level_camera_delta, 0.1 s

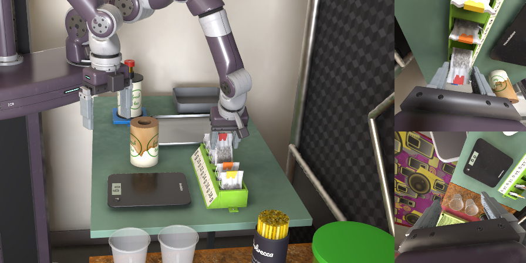R -183 512 1152, 0 100 0, 72 0 69, 94. L 107 667 1364, -5 93 37, -99 1 -16, 53. Base. Camera 793, 2 42 91, 100 -5 0

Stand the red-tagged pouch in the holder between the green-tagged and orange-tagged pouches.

L501512499499500501499 B500500500
